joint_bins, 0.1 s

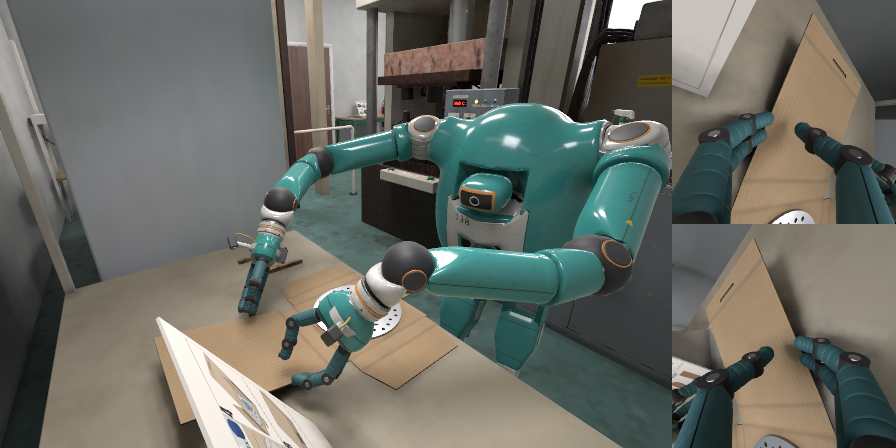R joints 70 60 -58 84 -112 41 -14, 681 -222 53, 64 32 -70, -31 -73 -61, 25, tips 0 -20 145, 12 19 146, -12 26 149. L joints 76 20 -39 58 -125 54 -35, 708 -30 54, 52 -49 -70, 10 -78 62, 27, tips 0 20 145, 12 -19 147, -12 -27 149. Torso joints 465. Base. Camera 932 314 447, -63 -68 -37, -72 69 -3

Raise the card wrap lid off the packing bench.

124 135 131 139 125 122 127 20 128 128 128 128 128 128 128 128 128 123 135 129 144 128 126 126 24 128 128 128 128 128 128 128 129 127 128 128 128 128
